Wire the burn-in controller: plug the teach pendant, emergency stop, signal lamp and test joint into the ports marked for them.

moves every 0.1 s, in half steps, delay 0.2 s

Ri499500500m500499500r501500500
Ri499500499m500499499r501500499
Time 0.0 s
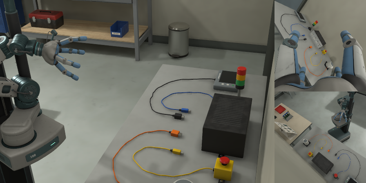C530 R430667621596529500503488401160t500407658i593500658m500593658r407500658e316678591

Ri484500505m500484505r516500505
Ri484500505m500484505r516500505
Ri483500505m500483505r517500505
Ri483500503m500483503r517500503
Ri483500503m500483503r517500503
Ri483500502m500483502r517500502
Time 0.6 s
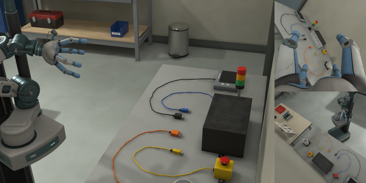C530 R430667621596529500503488401153t500407658i578500662m500578662r422500662e316678591

Ri483500501m500483501r517500501
Ri483500500m500483500r517500500
Ri483500499m500483499r517500499
Ri483500499m500483499r517500499
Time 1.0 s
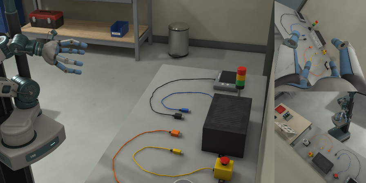C530 R430667621596529500503488401133t500407658i559500665m500559665r441500665e316678591

Ri486500498m500483498r514500498
Ri490500498m500484497r510500498
Ri494500498m500484496r506500498 B501500501
Ri495500498m500484496r505500498 B506500510
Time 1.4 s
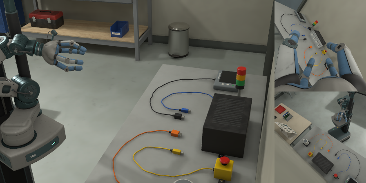C530 R430667621596529500503488401114t500407658i540500664m500539664r460500664e316678591

Ri495500498m500484495r505500498 B514500524
Ri495500498m500485494r505500498 B524501541
Ri496500497m500485493r504500497 B532502554
R502500500i496500497m500486492r504500497 B537502562
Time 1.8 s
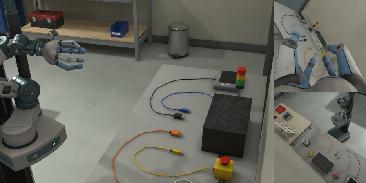C530 R431667622596529503506488401095t500407658i533500661m500521659r467500661e319678588

Ri496500497m500486492r504500497 B540502566
Rm500487491 B541503569
R500500500m500487491 B540503567
Rm500488490 B536502558
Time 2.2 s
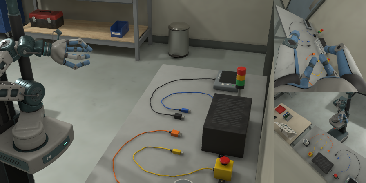C530 R439667628594529520524488404078t500407658i528500658m500504651r472500658e334678575

Rm500488489 B530501547
Rm500489489 B523501536
Rm500489488 B514501521
Rm500492490
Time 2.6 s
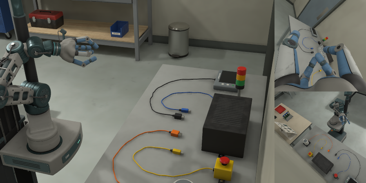C530 R445667636588529537542488410064t500407658i526500657m500489640r474500657e352678564

R498500500m500495492
R500500498m500497494
Rm500498494
Rm500498494
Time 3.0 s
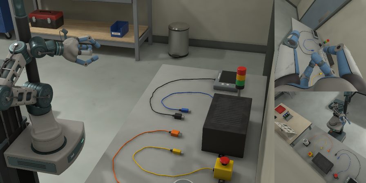C530 R446667638587529540545488412053t500407658i526500657m500479628r474500657e356678562

Rm500499494
Rm500499494
Rm500499495
Rm500499494
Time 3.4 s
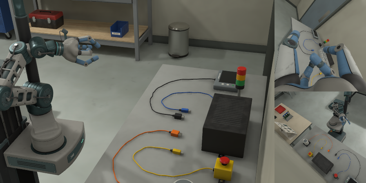C530 R447667637587529540545488412051t500407658i526500657m500477621r474500657e356679562

Rm500499494
Rt500503500m500500494
Rt500509501m500500494
Rt500529506m500500494
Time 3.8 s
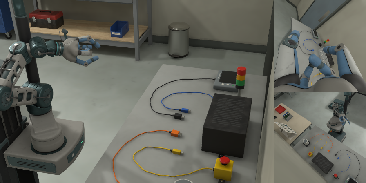C530 R447667637587529540545488412050t500407658i526500657m500476614r474500657e356679562

Rt500529505m500500494
Rt500529503m500500494
Rt500529499m500500494
Rt500529496m500500494
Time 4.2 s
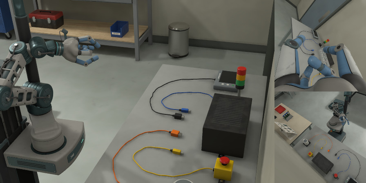C530 R447667637587529540545488412026t500431663i526500657m500476607r474500657e356679562

Rt500528494m500501494
Rt500527491
Rt500526489
Rt500524487
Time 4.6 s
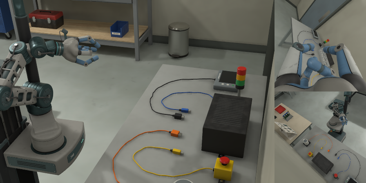C530 R447667637587529540545488412000t500466660i526500657m500476600r474500657e356679562

Rt500521488
Rt500518489
Rt500515490
Rt500515490
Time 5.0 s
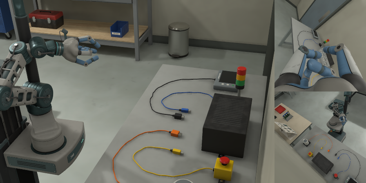C530 R447667637587529540545488412000t500496645i526500657m500476598r474500657e356679562

Rt500514489
Rt500513489
Rt500513488
Rt500512488m500498501
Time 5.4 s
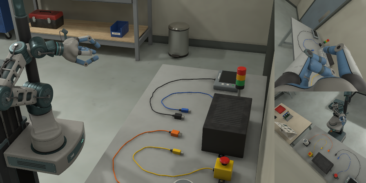C530 R447667637587529540545488412000t500514634i526500657m500478598r474500657e356679562

hold
Rt500509491m500496501
R512510499492498504500m500496500
R532526500483494511500
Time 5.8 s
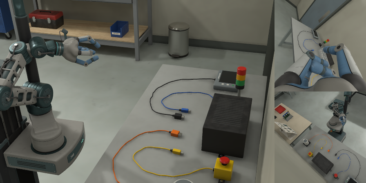C530 R447667637587529540545488412000t500520629i526500657m500481596r474500657e356679562

R554542501475492516500
R568556500471492516500
R574564499471492516500
R578566501471492518500
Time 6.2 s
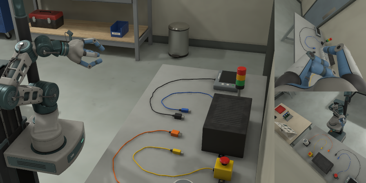C530 R453673638583539539549481415000t500521628i526500657m500481596r474500657e363679565

R578566499473492518500m500496500
R576566499473492518500
R576566499473492516500
R578566501471492516500
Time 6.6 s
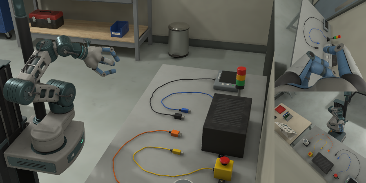C530 R469687638575556534557470423000t500521628i526500657m500482596r474500657e380675567

R578568501471490516500m500495499
R578568501473490516500
R576568501475492516500
R576566503475492516500
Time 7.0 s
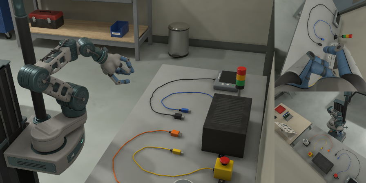C530 R485701638566571524565462434000t500522628i526500657m500482596r474500657e396661571

R578566503473490516500
R580566503473490516500
R580568503473492516500
R580568503475492516500
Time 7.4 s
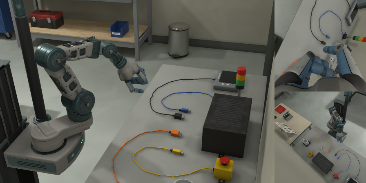C530 R501716639556582512574458447000t500522628i526500657m500482596r474500657e412646585

R580568503475492514500
R580566503473490514500
R578566503475492512500
R576566503483494509500
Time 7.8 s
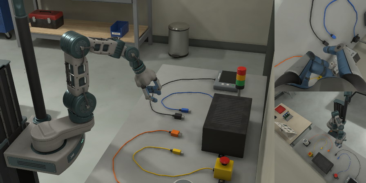C530 R517731639545589498582458460000t500522628i526500657m500482596r474500657e434643603

R568562502490496505500
R558558500496498500500
R542554501
R526548500
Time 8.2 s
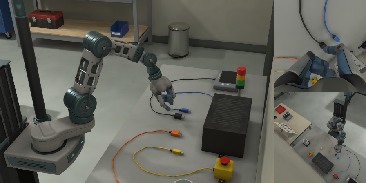C530 R532745639538592487587460470000t500522628i526500657m500482596r474500657e454650616

R514538501
R506528500
R504518500
hold
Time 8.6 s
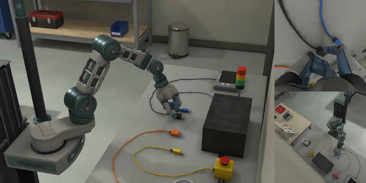C530 R538755639538592486587460470000t500522628i526500657m500482596r474500657e462655620

hold
hold
R496498502
R496498504500502500500
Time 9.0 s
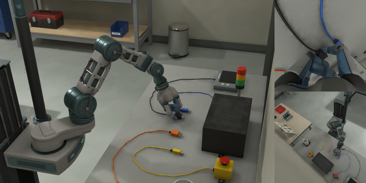C530 R539757639538591487586459470000t500522628i526500657m500482595r474500657e463656620

hold
hold
hold
Ri494500501r506500501
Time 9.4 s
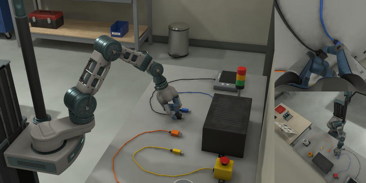C530 R538757640538591486586459469000t500522628i526500657m500482595r474500657e462656621

R498500500
Ri494500501r506500501
Ri493500500r507500500
Ri495500499r505500499
Ri491500498r509500498
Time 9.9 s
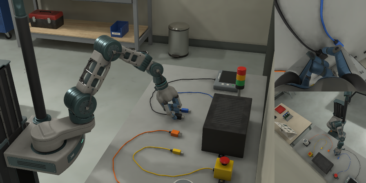C530 R538757640538591486586459469000t500522628i521500658m500482595r479500658e462656621

Ri489500496r511500496
Ri488500496r512500496
Ri486500494r514500494
Ri485500493r515500493
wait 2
R512482499
R526462498
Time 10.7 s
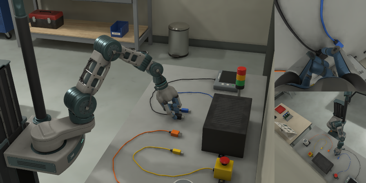C530 R538757640538591487586459469000t500522628i519500659m500482595r481500659e462656621

R548454495
R566458496
R580470495
R584482495
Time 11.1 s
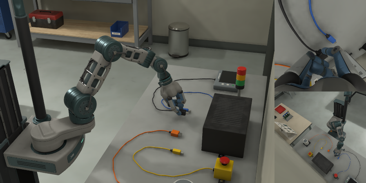C530 R545750640538591487586459469000t500522628i519500659m500482595r481500659e463656620

R578490493
R568494496
R554496495
R540498492
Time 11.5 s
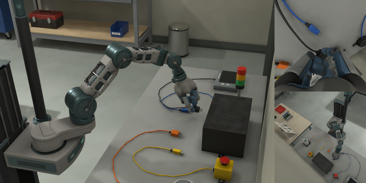C530 R561746639537592486586460469000t500522628i519500659m500482595r481500659e473665621

R522500495
R508498498500498498500
R500498500
hold
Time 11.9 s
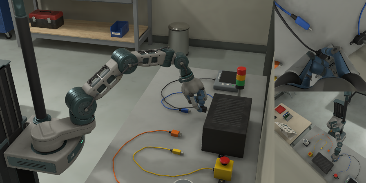C530 R569746638538592487586460469000t500522628i519500659m500482595r481500659e479673622

hold
R504500500
R510500499
R514500497502502500500
R514500495
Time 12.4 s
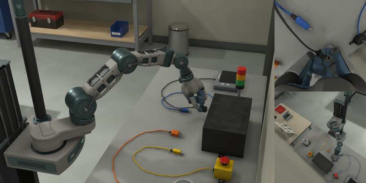C530 R569746638538591487586459470000t500522628i519500659m500482595r481500659e479672622

R512500493
R512500493
R512498495
R512498495
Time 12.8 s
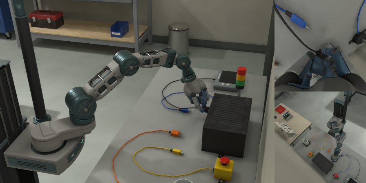C530 R571746637538592487586460469000t500522628i519500659m500482595r481500659e481675622

R510500495
hold
hold
R504500498
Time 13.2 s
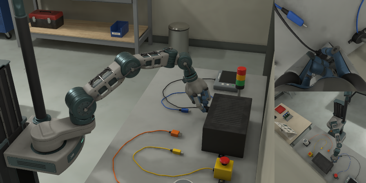C530 R573746637538592487586460469000t500522628i519500659m500482595r481500659e483678622

hold
Ri504500500r492500500
Ri506500500r494500499
Ri507500500r494500499
Rr496500500
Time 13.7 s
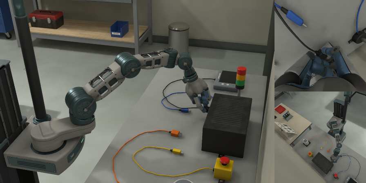C530 R573746637538592487586460469000t500522628i520500659m500482595r479500659e483678622

Ri501500500r498500500
Ri499500499
Rr500500499
hold
Ri500500499r500500499
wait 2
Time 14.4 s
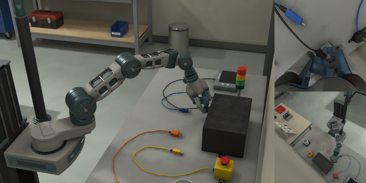C530 R574746636538591487586460469000t500522628i524500658m500482595r474500658e483678622

R492502502
R482506505498498500500
R476508507
R478508507
hold
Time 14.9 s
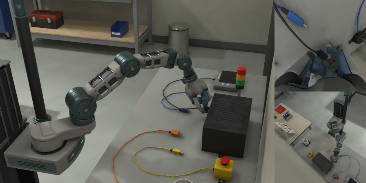C530 R572747637538591487586459470000t500522628i524500658m500482595r474500657e482676622

R494502500
R498500500
hold
hold
